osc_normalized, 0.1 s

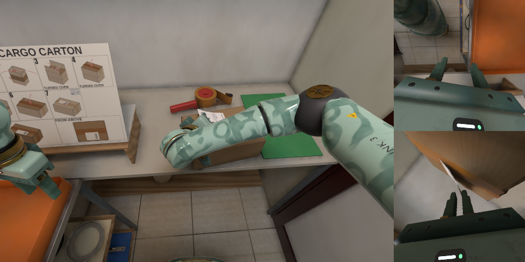R 530 -23 153, 84 -30 -46, -16 67 -73, 13. L 278 359 192, -16 4 -99, 17 98 1, 55. Base. Head 0 50. Camera 130 0 587, 64 0 -77, 0 -100 0

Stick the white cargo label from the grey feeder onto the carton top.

[0.013, -0.025, -0.030, 0.028, 0.028, 0.000, 0.76, 0.000, 0.000, 0.000, 0.000, 0.000, 0.000, 0.00, 0.000, 0.000, 0.000, 0.000, 0.000]
